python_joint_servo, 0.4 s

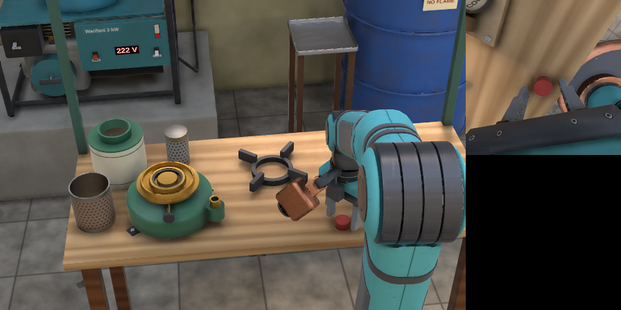R joints 27 -14 137 0 57 -136, 402 -176 739, -1 0 -100, -95 -32 0, 55. Camera -520 509 1799, 71 -34 -62, -45 -89 -4
arm.servo_j([0.477, -0.244, 2.398, 0.001, 0.991, -2.375])
arm.gripper.move(0.055)

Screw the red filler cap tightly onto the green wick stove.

arm.servo_j([0.476, -0.240, 2.411, 0.002, 0.966, -2.375])
arm.gripper.move(0.015)
